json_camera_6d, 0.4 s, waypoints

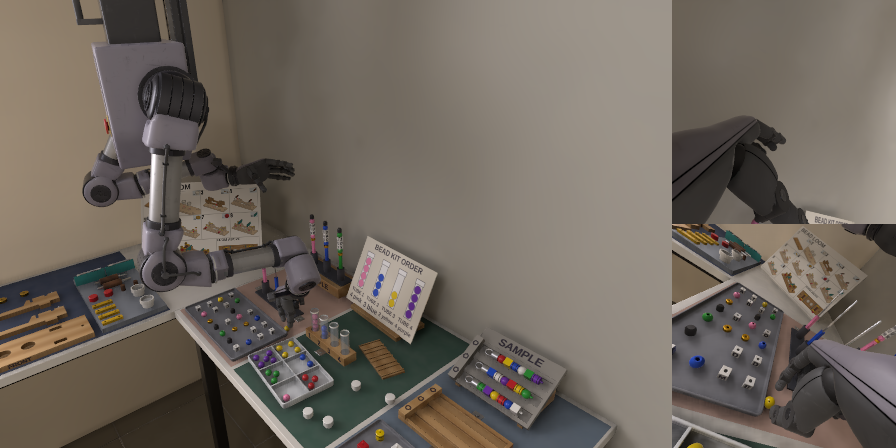R -132 263 1300, 3 91 41, -43 -36 83, 9, tips 15 30 124, 22 63 126, 5 43 74, -11 40 66, -27 37 59. L -181 -142 1454, 76 43 -49, -64 62 -45, 96, tips 15 12 123, 26 -105 124, 5 -106 125, -16 -106 121, -40 -102 103. Base. Camera 1560, -3 -91 -41
{"right": {"position": [-0.132, 0.263, 1.300], "rotation": [-0.905, 0.197, -0.378, -0.425, -0.360, 0.830], "gripper": 0.009, "thumb": [0.015, 0.030, 0.124], "index": [0.022, 0.063, 0.126], "middle": [0.005, 0.043, 0.074], "ring": [-0.011, 0.040, 0.066], "little": [-0.027, 0.037, 0.059]}, "left": {"position": [-0.181, -0.142, 1.454], "rotation": [-0.110, -0.653, -0.749, -0.640, 0.624, -0.449], "gripper": 0.096, "thumb": [0.015, 0.012, 0.123], "index": [0.026, -0.105, 0.124], "middle": [0.005, -0.106, 0.125], "ring": [-0.016, -0.106, 0.121], "little": [-0.040, -0.102, 0.103]}, "base": [0.000, 0.000, 0.000]}

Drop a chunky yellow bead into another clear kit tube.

{"right": {"position": [-0.132, 0.281, 1.308], "rotation": [-0.904, 0.202, -0.376, -0.425, -0.356, 0.832], "gripper": 0.009, "thumb": [0.015, 0.030, 0.124], "index": [0.022, 0.063, 0.126], "middle": [0.005, 0.043, 0.074], "ring": [-0.011, 0.040, 0.066], "little": [-0.027, 0.037, 0.060]}, "left": {"position": [-0.181, -0.142, 1.455], "rotation": [-0.110, -0.653, -0.749, -0.640, 0.623, -0.449], "gripper": 0.096, "thumb": [0.015, 0.012, 0.123], "index": [0.026, -0.105, 0.124], "middle": [0.005, -0.106, 0.125], "ring": [-0.016, -0.106, 0.121], "little": [-0.040, -0.102, 0.103]}, "base": [0.000, 0.000, 0.000]}
